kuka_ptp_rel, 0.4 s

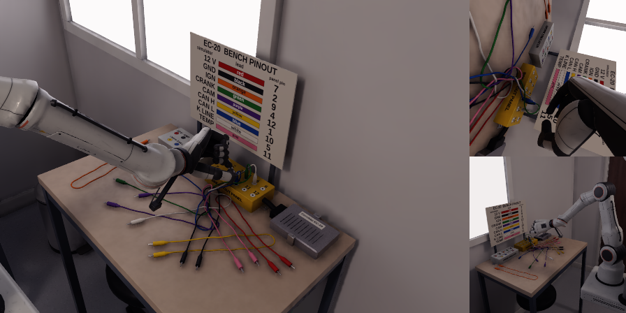R joints 21 10 121 -45 -36 -24, 725 -170 144, 74 -51 -43, 57 82 0, 5, tips 24 48 155, 25 86 157, 9 62 105, -14 57 94, -30 55 85. Torso joints 441. Base. Camera 55 -709 778, 64 52 -57, 66 -75 6

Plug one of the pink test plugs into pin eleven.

PTP_REL {A1 15.51, A2 9.82, A3 -11.74, A4 -28.41, A5 -31.54, A6 22.00}
